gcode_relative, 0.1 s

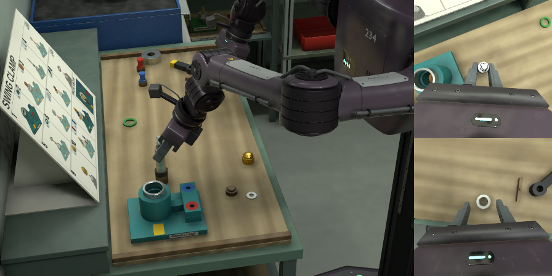R 279 -454 61, 45 -1 -89, -2 -100 0, 56. L 533 -143 97, 41 -33 -85, -63 -78 0, 21. Base. Camera 833 1047 1010, -26 -77 -58, -94 35 -3

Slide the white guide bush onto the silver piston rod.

T1 G91 G1 X-0.1 Y-0.3 Z-0.4
T2 G91 G1 X0.0 Y0.0 Z0.0 A0.0 B0.0 C0.0 S0.0
